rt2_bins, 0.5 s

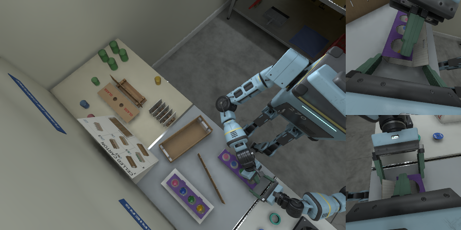R 447 62 877, 8 76 -64, 99 -1 12, 0. L 445 80 843, 0 -80 -60, -100 1 -1, 110. Base. Camera 776 -283 2054, -23 -22 -95, -69 72 0

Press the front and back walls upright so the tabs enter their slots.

0 122 128 126 128 128 128 255 126 114 127 128 128 128 23 128 128 128
